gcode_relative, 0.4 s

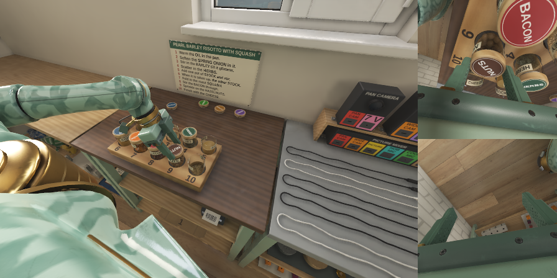R 29 -605 729, 0 -1 -100, -1 100 -1, 110. L 340 358 924, 20 -32 -93, 85 53 0, 54. Base. Head 40 45. Camera 156 52 1309, 54 45 -71, 64 -77 0

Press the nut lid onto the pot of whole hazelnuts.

T2 G91 G1 X0.8 Y-1.4 Z-8.1 A0.0 B0.0 C0.0 S40.5
